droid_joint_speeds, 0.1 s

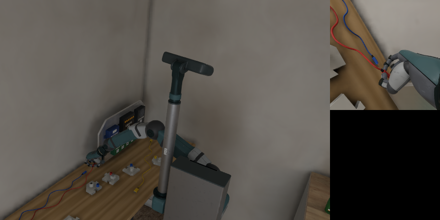R joints -87 62 69 10 -20, 98 725 866, 20 4 -98, -21 98 0, 0, tips 17 36 105, 22 56 107, 7 43 64. Torso joints 671. Base. Camera -1116 -301 2020, 81 40 -42, 48 -87 11

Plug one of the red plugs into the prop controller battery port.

[0.01, -0.20, -0.04, 0.37, -0.01, 1.00, 0.000, 0.000, 0.000, 0.000, 0.000, 0.000, 0.000, 0.000, 0.000, -0.001, 0.000, 0.000, 0.00]
